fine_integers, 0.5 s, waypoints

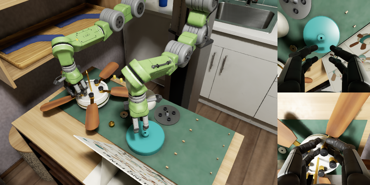R 647 -1 109, 0 0 -100, 34 -94 0, 11, tips 19 -14 145, 18 13 145, -18 18 146, -18 -18 146. L 534 349 139, 0 0 -100, 40 92 0, 31, tips 19 23 146, 18 -23 147, -18 -24 147, -18 23 146. Base. Camera 812 760 786, -41 -59 -69, -81 59 -3
64686,-123,10874,-30932,-5472,28,1127,1873,-1411,14548,1842,1316,14464,-1842,1846,14640,-1842,-1754,14595,53409,34902,13944,-6419,-30711,11,3066,1879,2339,14642,1842,-2327,14677,-1842,-2378,14674,-1842,2282,14640,0,0,0

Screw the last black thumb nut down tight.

64268,-2047,10874,-29159,11687,79,68,1876,-1008,14304,1842,498,14153,-1842,149,13977,-1842,-327,14107,53406,34955,13911,-6419,-30710,2,3130,1878,2400,14714,1842,-2337,14671,-1842,-2345,14666,-1842,2315,14649,7,-21,-6
